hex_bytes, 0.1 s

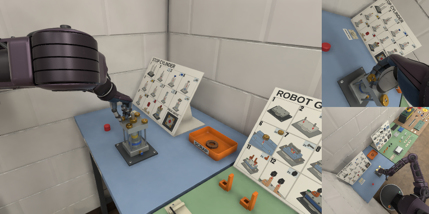R -143 334 606, 7 100 -5, 60 0 80, 12, tips 9 26 104, 19 52 105, 5 50 105, -8 34 50, -17 33 46. Base. Camera 1328, 0 44 90, 100 1 0

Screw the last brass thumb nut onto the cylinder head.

801805800823801987FFF80981A7F28008008008008008008008008007FC80D7F2800800800
